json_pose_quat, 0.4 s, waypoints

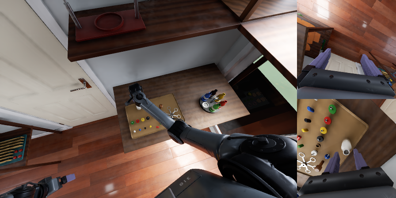R 545 -133 139, 0 0 -100, 88 47 0, 44. L 301 438 252, 0 0 -100, 0 100 0, 94. Base. Head -31 66. Camera 211 -31 944, 35 -22 -91, -52 -85 0
{"right": {"position": [0.545, -0.133, 0.139], "rotation": [0.001, 0.514, 0.858, 0.001], "gripper": 0.044}, "left": {"position": [0.301, 0.438, 0.252], "rotation": [0.000, 0.000, 1.000, 0.000], "gripper": 0.094}, "base": [0.000, 0.000, 0.000], "head": [-0.548, 1.144]}

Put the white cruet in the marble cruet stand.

{"right": {"position": [0.543, -0.132, 0.107]}, "head": [-0.546, 1.144]}
